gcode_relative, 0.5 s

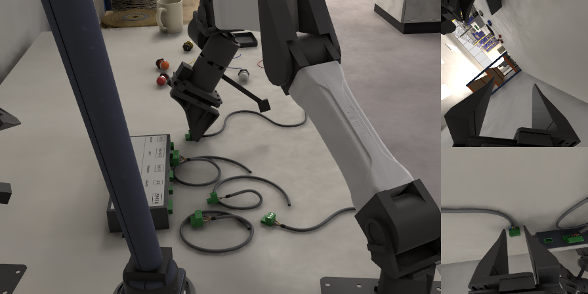R 482 14 864, -15 52 -84, -96 -27 0, 35. L 268 300 960, 96 -7 -27, -12 76 -63, 75. Camera -453 -134 1346, 87 9 -48, 9 -100 -3

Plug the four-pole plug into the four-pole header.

T1 G91 G1 X0.6 Y0.4 Z-0.4 A0.1 B-0.3 C-0.2 S9.8
